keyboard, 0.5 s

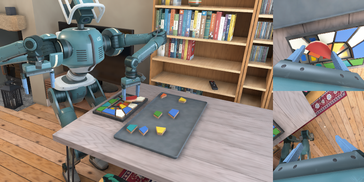R -438 413 982, 0 100 0, -74 0 -67, 110. L -20 559 1234, 0 100 0, -78 0 -62, 87. Base. Camera 621, 1 39 92, 100 -2 0

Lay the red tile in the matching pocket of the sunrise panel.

L> a67 f9 w5 q33 x8
